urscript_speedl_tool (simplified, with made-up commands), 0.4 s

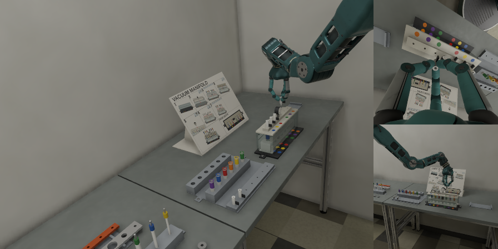R 352 474 1196, -1 100 -1, -70 -1 -71, 6, tips 0 -11 152, 9 5 152, -10 6 152. Base. Camera 674, -6 41 91, 99 15 0

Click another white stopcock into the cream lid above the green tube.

speedl(in_tool([0.000, -0.004, 0.063, 0.00, 0.00, 0.00]), a=5)
rq_move(255)
set_thumb([0.000, 0.000, 0.000])
set_index([0.000, 0.000, 0.000])
set_middle([0.000, 0.000, 0.000])
set_base([0.000, 0.000, 0.000])
